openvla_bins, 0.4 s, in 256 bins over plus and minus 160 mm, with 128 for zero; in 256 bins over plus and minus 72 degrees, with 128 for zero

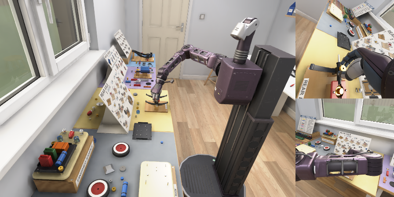R 66 11 1258, -3 86 50, -52 41 -75, 18, tips 13 23 104, 20 53 104, 5 53 104, -8 35 47, -18 35 42. Base. Camera 734, 3 -86 -50

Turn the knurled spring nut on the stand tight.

128 128 128 129 101 112 62 128 127 128 128 128 128 128 129 128 128 127 129 128 128 128 128 128 128
